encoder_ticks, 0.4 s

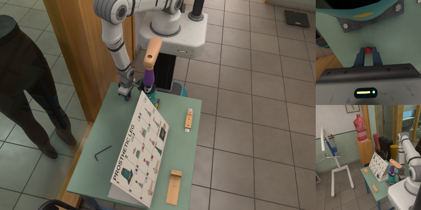R joints 25 64 130 0 -14 -102, 353 -139 15, 0 0 -100, 97 -22 0, 19. Torso joints 596. Base. Camera 1109 108 1105, -56 -5 -82, -19 98 6
2337,2776,3526,2045,1891,884,19,596,0,0,2048

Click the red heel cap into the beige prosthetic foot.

2338,2769,3531,2044,1892,884,0,596,0,0,2048
